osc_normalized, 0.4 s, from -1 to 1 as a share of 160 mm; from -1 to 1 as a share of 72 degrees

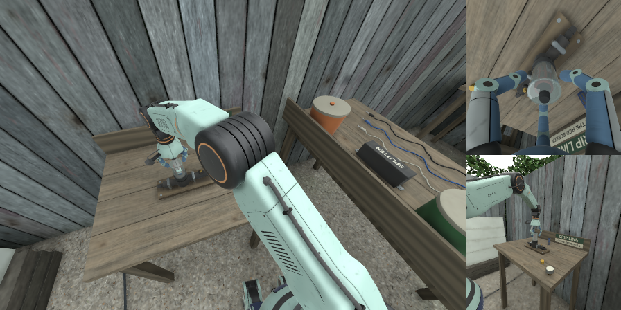R 495 391 146, 0 1 -100, 93 38 0, 61, tips 0 -39 146, 34 20 147, -33 19 147. Base. Camera 50 202 700, 65 -7 -76, -10 -99 0

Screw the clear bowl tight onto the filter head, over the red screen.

[0.000, 0.000, 0.000, 0.002, -0.001, 0.713, 0.13, 0.000, 0.000, 0.000, 0.000, 0.000, 0.000, 0.000, 0.000, 0.000, 0.000, 0.000, 0.000]
